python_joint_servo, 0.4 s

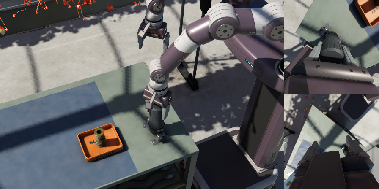R joints 7 13 37 103 0 27 127, 394 -233 227, -1 0 -100, -72 70 0, 94. L joints -23 49 27 69 0 35 -125, 491 6 130, 0 0 -100, 53 -85 0, 60. Torso joints 844. Base. Camera 935 814 1278, -28 -60 -75, -91 42 0
right.servo_j([0.129, 0.228, 0.649, 1.789, -0.002, 0.479, 2.213])
right.gripper.move(0.094)
left.servo_j([-0.403, 0.854, 0.473, 1.205, -0.003, 0.609, -2.182])
left.gripper.move(0.060)
torso.move(0.844)
base.move(0.000, 0.000, 0.000)

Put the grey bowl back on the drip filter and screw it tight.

right.servo_j([0.129, 0.230, 0.648, 1.787, -0.002, 0.480, 2.214])
left.servo_j([-0.403, 0.856, 0.469, 1.203, -0.004, 0.622, -2.214])
left.gripper.move(0.094)
